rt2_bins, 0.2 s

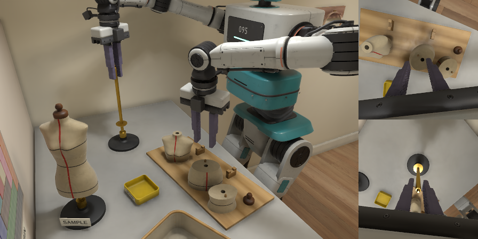R 576 -135 289, 0 0 -100, -83 -56 0, 22. L 401 207 166, -8 -5 -100, -52 85 0, 40. Base. Camera 748 808 604, -36 -81 -47, -91 41 -1

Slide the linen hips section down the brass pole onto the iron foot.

0 128 128 128 128 128 159 255 128 128 128 128 128 128 176 128 128 128
